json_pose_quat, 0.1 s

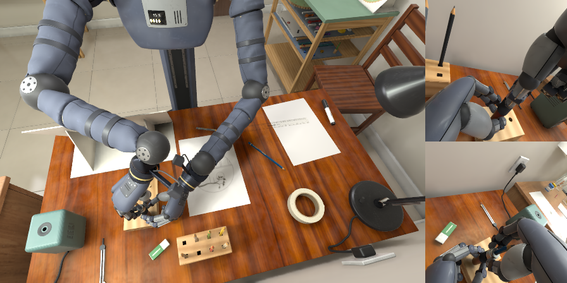R 618 -101 121, 1 1 -100, 60 -80 0, 13, tips 15 32 124, 24 61 125, 6 59 125, -10 43 56, -22 42 51. L 620 -96 68, 5 -90 -43, -100 -5 0, 12, tips 15 -32 124, 24 -59 126, 7 -59 125, -10 -43 56, -22 -41 51. Base. Camera 764 70 708, -50 7 -86, 9 100 3
{"right": {"position": [0.618, -0.101, 0.121], "rotation": [0.003, -0.948, -0.318, -0.006], "gripper": 0.013, "thumb": [0.015, 0.032, 0.124], "index": [0.024, 0.061, 0.125], "middle": [0.006, 0.059, 0.125], "ring": [-0.010, 0.043, 0.056], "little": [-0.022, 0.042, 0.051]}, "left": {"position": [0.620, -0.096, 0.068], "rotation": [0.367, 0.612, -0.583, 0.388], "gripper": 0.012, "thumb": [0.015, -0.032, 0.124], "index": [0.024, -0.059, 0.126], "middle": [0.007, -0.059, 0.125], "ring": [-0.010, -0.043, 0.056], "little": [-0.022, -0.041, 0.051]}, "base": [0.000, 0.000, 0.000]}

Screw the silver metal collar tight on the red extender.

{"right": {"position": [0.616, -0.100, 0.120], "rotation": [0.003, -0.996, -0.088, 0.002], "gripper": 0.000, "thumb": [0.016, 0.045, 0.120], "index": [0.023, 0.055, 0.123], "middle": [0.006, 0.053, 0.123], "ring": [-0.010, 0.043, 0.055], "little": [-0.021, 0.042, 0.051]}, "left": {"position": [0.619, -0.096, 0.067], "gripper": 0.000, "thumb": [0.018, -0.058, 0.114], "index": [0.021, -0.044, 0.119], "middle": [0.005, -0.050, 0.120], "ring": [-0.010, -0.044, 0.055], "little": [-0.021, -0.041, 0.051]}}
